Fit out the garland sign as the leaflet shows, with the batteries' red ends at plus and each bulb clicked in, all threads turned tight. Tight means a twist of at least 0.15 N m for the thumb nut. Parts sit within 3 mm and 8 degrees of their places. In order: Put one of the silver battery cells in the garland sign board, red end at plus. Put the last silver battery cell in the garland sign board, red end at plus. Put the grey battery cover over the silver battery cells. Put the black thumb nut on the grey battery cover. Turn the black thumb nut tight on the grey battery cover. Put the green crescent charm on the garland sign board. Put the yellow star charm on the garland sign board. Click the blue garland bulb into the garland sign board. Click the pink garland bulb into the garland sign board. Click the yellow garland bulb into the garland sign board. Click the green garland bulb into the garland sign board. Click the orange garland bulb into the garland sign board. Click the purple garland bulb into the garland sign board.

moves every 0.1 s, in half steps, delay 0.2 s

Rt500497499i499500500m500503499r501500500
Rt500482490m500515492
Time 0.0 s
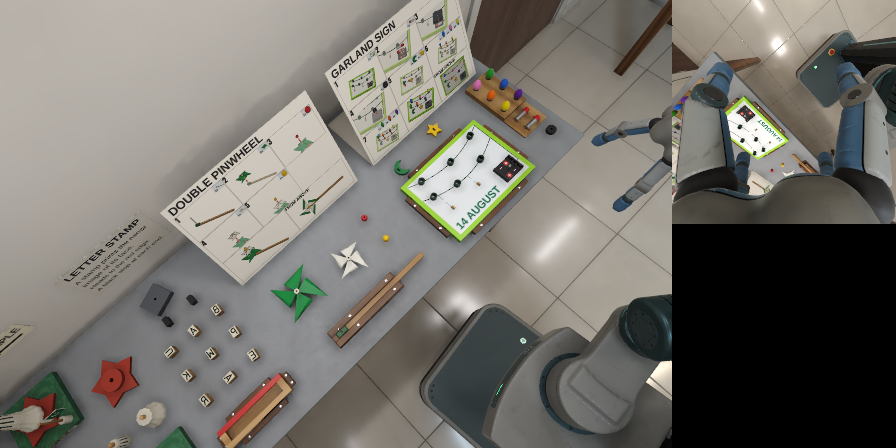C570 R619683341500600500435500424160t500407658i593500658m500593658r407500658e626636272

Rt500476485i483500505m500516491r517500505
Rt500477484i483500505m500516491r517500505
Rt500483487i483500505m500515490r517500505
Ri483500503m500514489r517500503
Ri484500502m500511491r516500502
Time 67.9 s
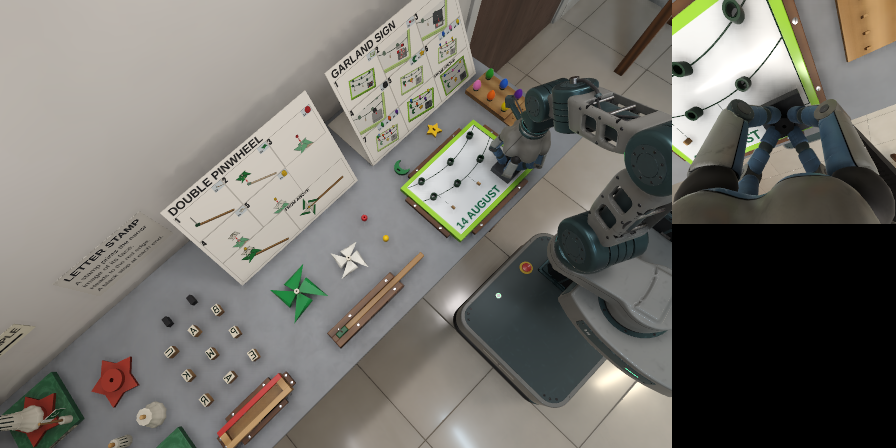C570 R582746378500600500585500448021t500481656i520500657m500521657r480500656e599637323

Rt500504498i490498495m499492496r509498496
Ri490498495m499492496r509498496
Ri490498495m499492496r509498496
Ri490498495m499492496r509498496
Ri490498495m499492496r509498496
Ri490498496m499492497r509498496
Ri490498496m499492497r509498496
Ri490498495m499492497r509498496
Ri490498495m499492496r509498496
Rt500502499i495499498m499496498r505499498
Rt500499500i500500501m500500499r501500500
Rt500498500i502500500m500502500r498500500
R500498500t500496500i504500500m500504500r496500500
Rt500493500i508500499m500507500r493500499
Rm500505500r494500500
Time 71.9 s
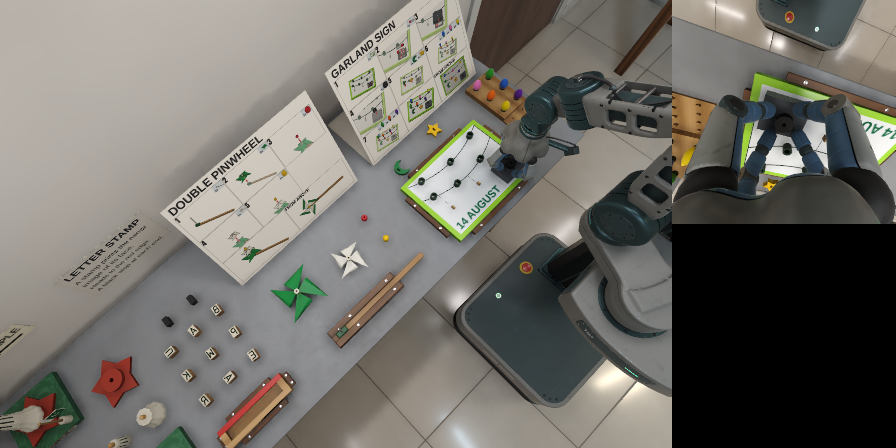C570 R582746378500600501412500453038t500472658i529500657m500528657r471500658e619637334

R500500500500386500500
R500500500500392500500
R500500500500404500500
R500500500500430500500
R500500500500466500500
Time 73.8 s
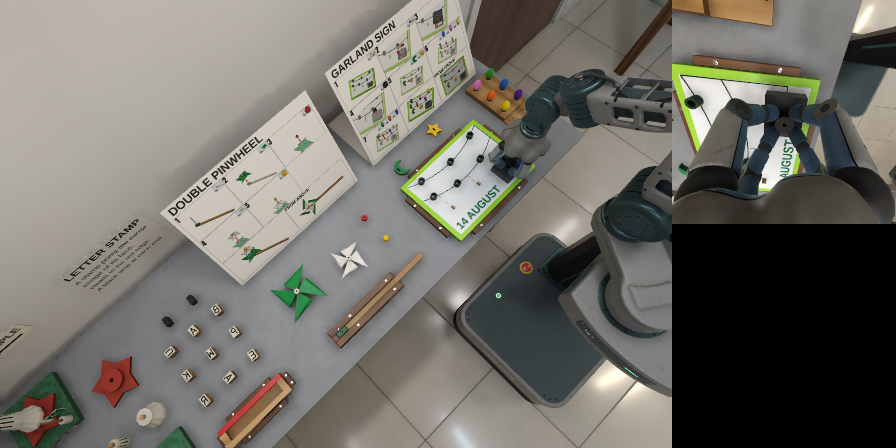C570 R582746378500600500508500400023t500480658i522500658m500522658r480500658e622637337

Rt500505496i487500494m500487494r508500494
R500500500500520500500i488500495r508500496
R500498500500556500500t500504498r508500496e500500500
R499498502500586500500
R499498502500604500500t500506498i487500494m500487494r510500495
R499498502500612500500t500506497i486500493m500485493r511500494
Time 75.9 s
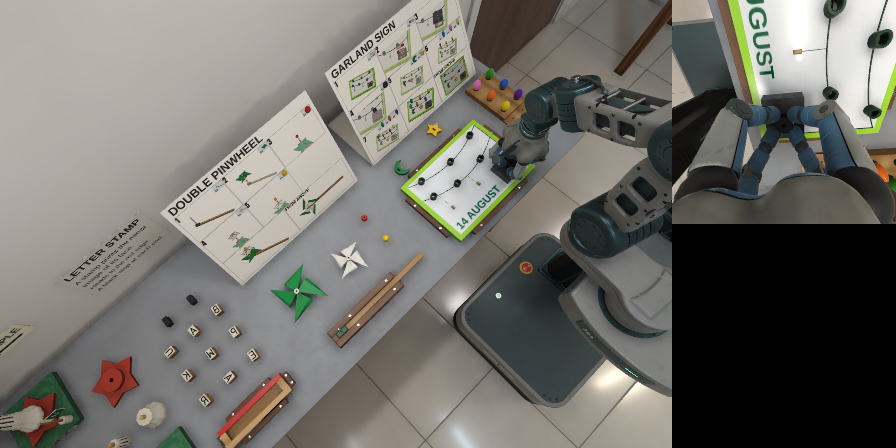C570 R582746378500600500543500590021t500480656i519500657m500519657r480500656e607637327

R500500500500614500500i485499493m499485493r512499495
R500500500500614500500i485499493m499484493r512499495
R500500500500614500500i485499492m499485492r512499494
R498500499500614500500i484499492m499485492r512499494e488502494
R498500499500608500500i484499492m499485492r512499494
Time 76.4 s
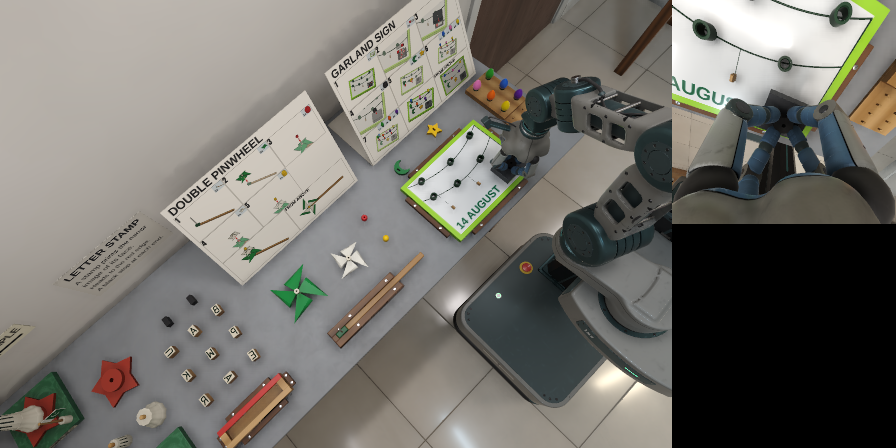C570 R582746378500600500600500506020t500480656i519500657m500519657r480500657e602637324

R499500502500598500500i484498492m498484492r512498494
R499500502500570500500i485498492m498484492r512498494
R500500500500532500500i484498492m498484492r512498494
R497500501500508500500i485498492m498484492r512498494
Ri485498492m498484492r512498494
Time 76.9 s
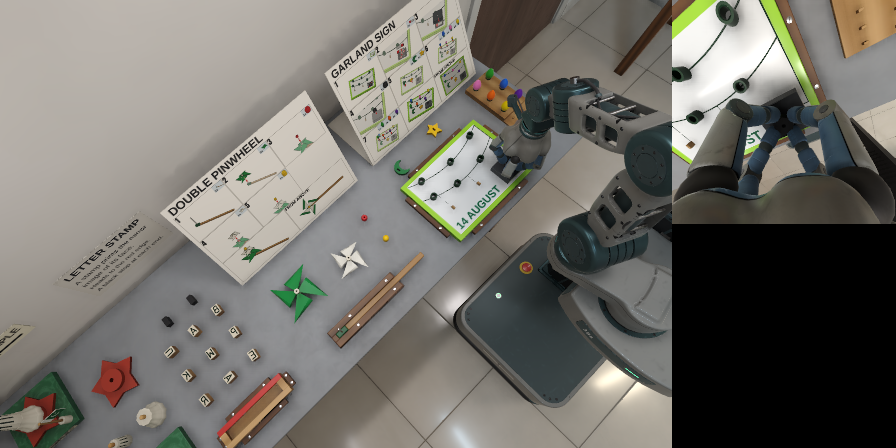C570 R582746378500600500584500446020t500480656i519500657m500519657r480500657e599637323

Ri485498492m498484492r512498494
Rt500503499i492499497m499492497r506499498
Rt500499500i499500500m500501500r499500500
Rt500498500i502500500m500502500r498500500
R500500500t500496500i504500500m500504500r496500500
R500500500t500493501i508500500m500507500r493500500
Ri508500500m500508500
Ri505500500m500505500
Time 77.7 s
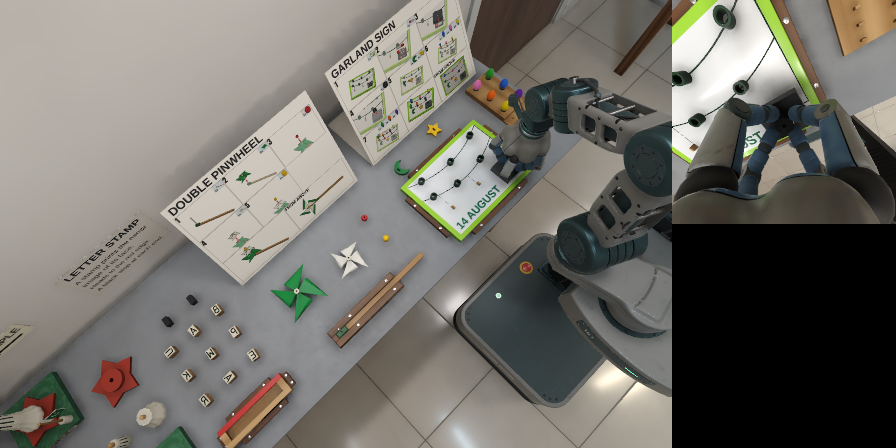C570 R582746378500600500584500446030t500475657i524500657m500524657r475500657e599637323

hold
R500500500500480500500t500499500
R500500500500446500500
R500500500500414500500
R500500500500396500500e519498507
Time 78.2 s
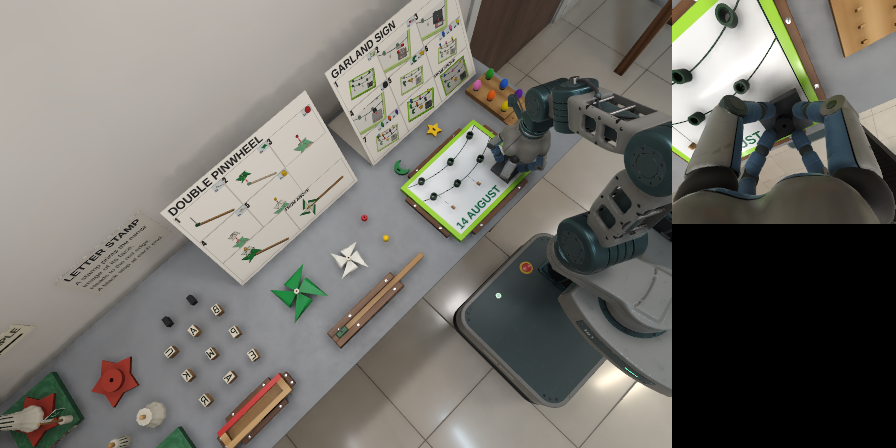C570 R582746378500600500590500456038t500472657i529500657m500529657r471500657e599637324

R500500500500390500500
R502500501500388500500
R501500498500386500500
R500500500500386500500
R500500500498386499500e522500514
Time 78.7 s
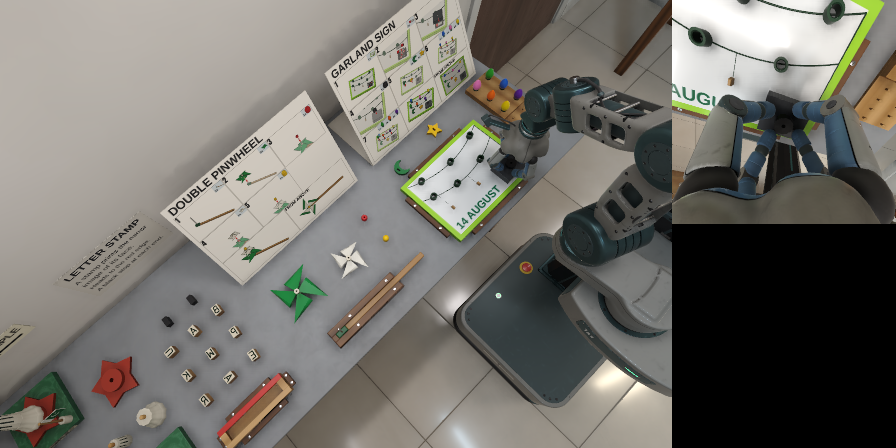C570 R582746378500600501580499560039t500471657i529500657m500529657r471500657e604637325

R500500500498386499500
R500500500500388500500
R500500500500388500500
R500500500498386499500
R500500500498386499500
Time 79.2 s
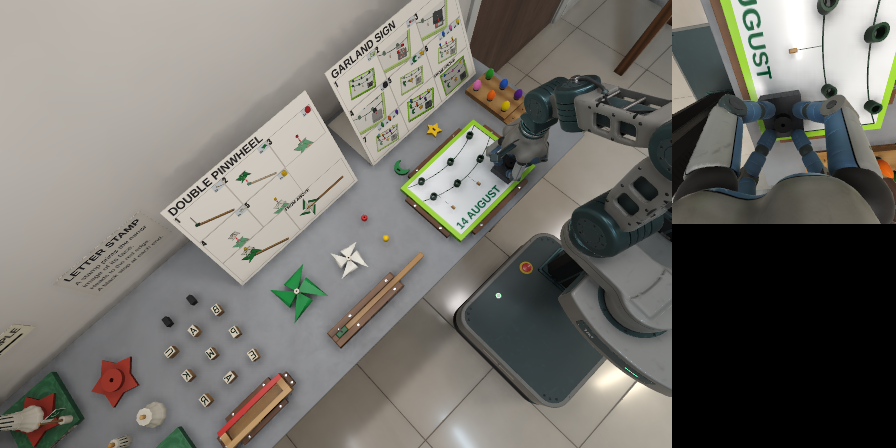C570 R582746378500600501497499600039t500471657i529500657m500529657r471500657e609637328

R500500500500386500500
R501500498500386500500e526500516
R501500498500388500500
R500500500498388499500
R498500499498386499500i501500500
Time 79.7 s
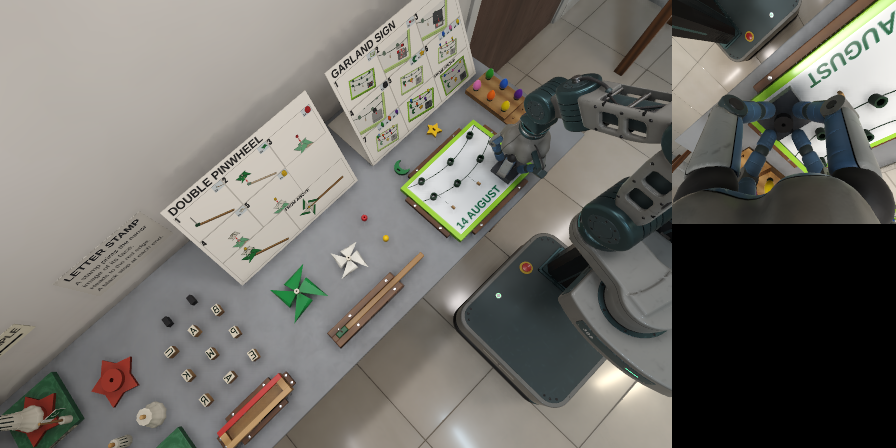C570 R582746378500600501411500545039t500471657i529500657m500529657r471500657e615637332

R500500500500386500500
R502500501500388500500
R500500500500388500500
R500500500500386500500
R500500500500386500500
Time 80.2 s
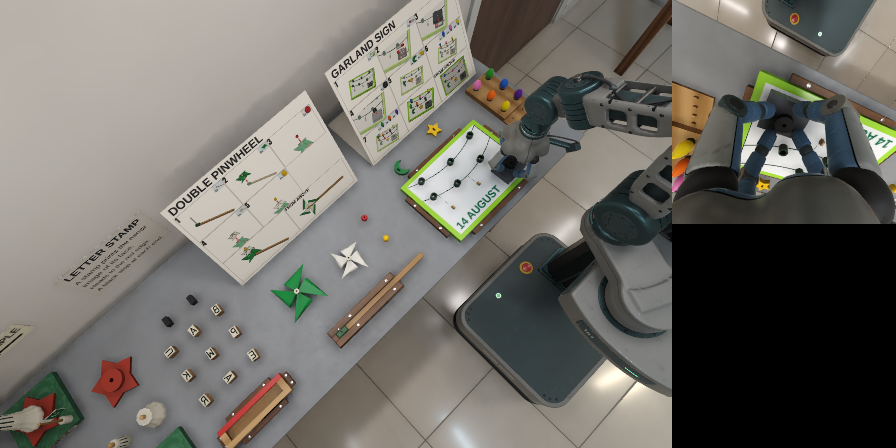C570 R582746378500600500417500444039t500471657i529500657m500529657r471500657e619637335

R500500500500392500500
R500500500500402500500
R500500500500430500500
R500500500500468500500
hold
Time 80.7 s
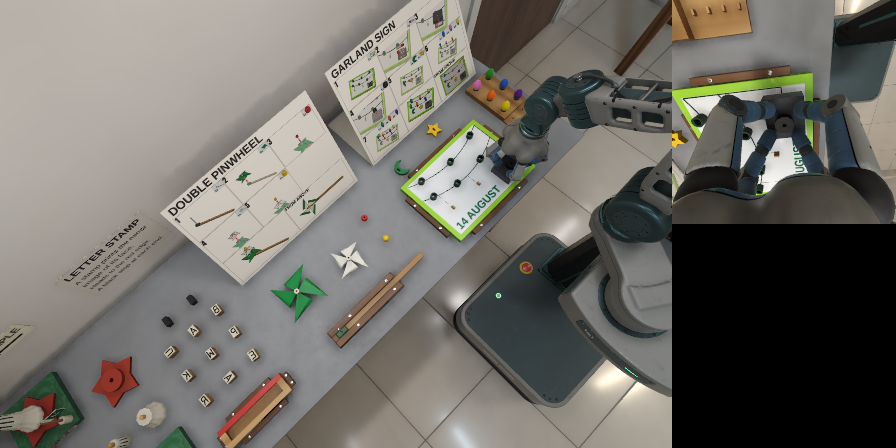C570 R582746378500600500500500400039t500471657i530500657m500529657r471500657e622637337

hold
Rt500505500i494500500m500494500r505500500
R500500500500500500500t500502500i498500500m500498500r501500500
Rt500504499i493500498m500493498r506500498
Rt500508497i488500495m500488495r512500495
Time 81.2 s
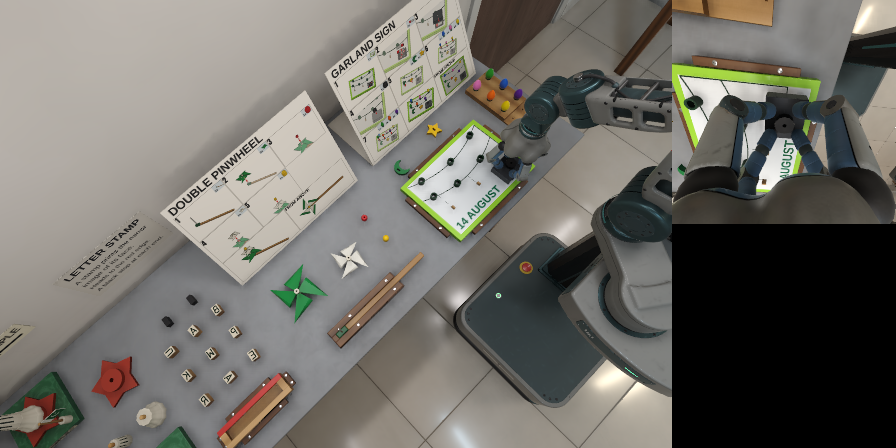C570 R582746378500600500508500400033t500474657i526500657m500526657r474500657e622637337

Rt500510496i485500493m500485493r515500494
Ri489500495m500488495
Ri489500495
hold
R500498500500506500500
R500498500500536500500i490500496
